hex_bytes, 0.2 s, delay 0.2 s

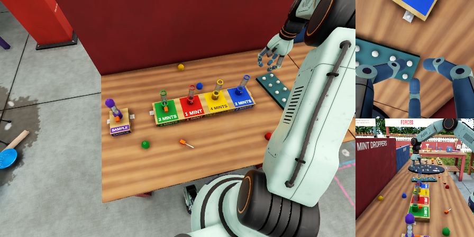R 424 544 575, 0 100 0, -22 0 97, 31, tips 0 -24 146, 20 11 147, -20 11 147. Base. Head -14 62. Camera 685, 0 88 47, 100 0 0

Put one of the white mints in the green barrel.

7838228FE80A801800C82800800800800800800800800800800800800800800
